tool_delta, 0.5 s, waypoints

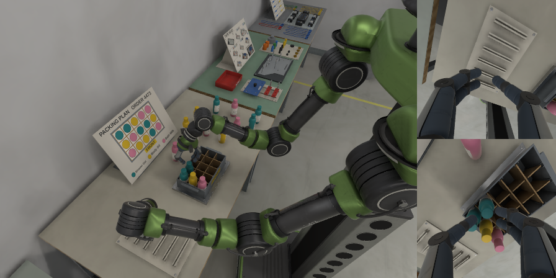R -51 862 713, 2 100 4, 91 -4 41, 32, tips 0 -25 146, 12 24 147, -12 24 147. L -165 847 379, 0 100 1, 12 -1 99, 19, tips 0 19 145, 12 -17 147, -12 -18 147. Base. Camera 1018, 3 71 70, 100 -4 0

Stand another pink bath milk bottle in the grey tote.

R644482502504497500500t500500500i500501500m500500500 L500500500500500500499t500500500i500500500m500501500 B500500500
